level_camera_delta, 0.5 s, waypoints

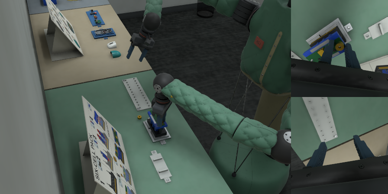R -37 926 1433, -39 91 -14, -85 -42 -31, 64. L 89 1005 1044, 0 100 0, -44 0 -90, 27. Base. Camera 1886, 1 64 77, 100 -2 0

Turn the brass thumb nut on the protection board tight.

R500500501500500499500 L500500500501379501500
